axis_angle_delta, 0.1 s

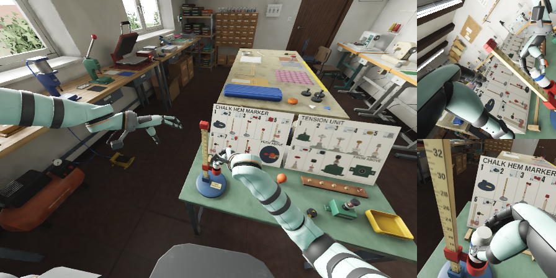R 451 28 209, 15 57 -81, 97 -26 0, 27, tips 14 21 104, 18 61 105, 3 61 105. L 450 212 327, 24 -38 -89, -47 76 -45, 81, tips 13 10 103, 18 -89 104, 3 -89 105. Base. Camera 99 13 666, 71 11 -70, 14 -99 -1

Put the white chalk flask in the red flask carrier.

right position: -0.2 0.0 -0.4; rotation: -0.97 -0.26 0.00 1.6; gripper: 1.2; thumb: 0.0 0.8 -0.2; index: 0.0 -0.4 -0.1; middle: 0.0 -0.5 -0.1
left position: 0.0 0.0 0.0
base: 0.0 0.0 0.0
